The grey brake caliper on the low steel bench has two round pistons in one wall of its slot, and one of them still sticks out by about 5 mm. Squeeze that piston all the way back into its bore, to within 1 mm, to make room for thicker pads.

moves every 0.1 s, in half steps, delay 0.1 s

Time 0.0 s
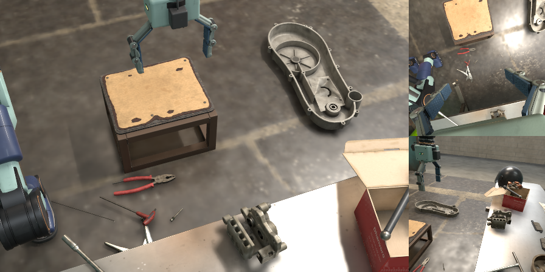C551 R485678440500600499594500534138e424547423

hold
Re505500490
Re510498473
Re513498463
Re513500461
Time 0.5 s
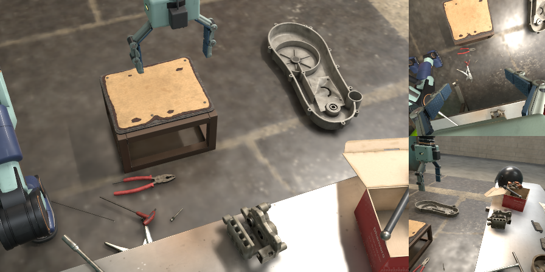C551 R485678440500600499594500535138e425547421

Re516502459
R503502494496500500460e513504469
R512506481486498495460
R523512464479496490460
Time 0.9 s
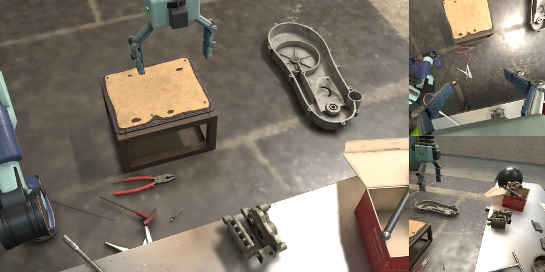C551 R486678439500600497594501535131e428548413

R541520439471494485460
R553526418467494485460
R558530413467496485460
R560530409467496485469
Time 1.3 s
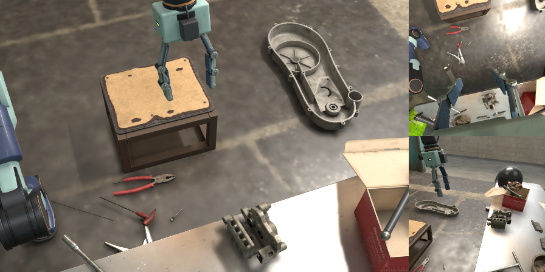C551 R495683425511596476592500538076e429552420

R560530411467494485500
R558532411467494483500
R556534412467494483500
R556534412467494483500
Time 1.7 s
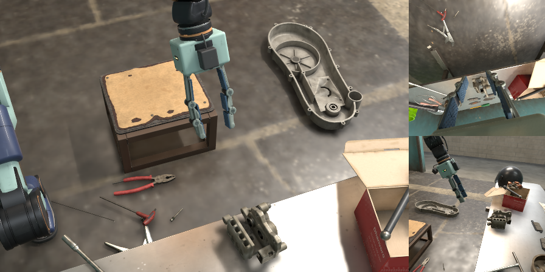C551 R510690403523585452590499543052e434567431

R556538412467494483500
R549538422469494485500
R535532443471494487500e507586535
R521522464477494488500e499566532
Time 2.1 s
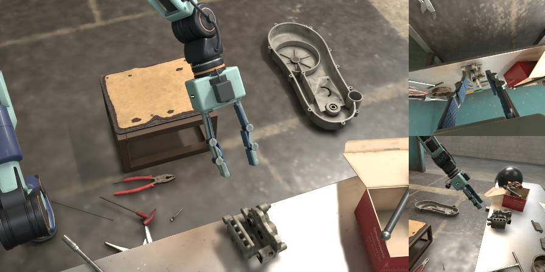C551 R519697387532571437589500546052e437581437

R511512485e498538520
R505506492e499516508
R502504496e500506502
R500502498498500500500e500504500
